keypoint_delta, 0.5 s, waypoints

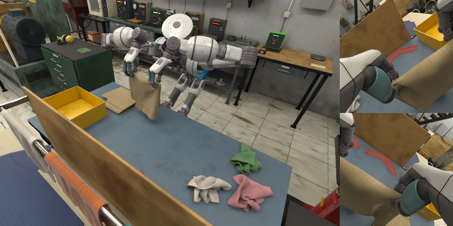R -226 533 1108, -1 100 -2, -55 -2 -84, 4, tips 23 48 152, 30 72 154, 5 72 154. L -57 535 985, -1 100 -1, 65 2 76, 5, tips 23 -49 151, 30 -74 154, 6 -73 154. Base. Camera 825, 3 61 79, 100 -5 0

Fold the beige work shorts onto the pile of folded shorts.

R500499501498500496503500504t502524491i499482493m501492496 L500499501497500496503500503t502478491i499517493m500508496 B450419499
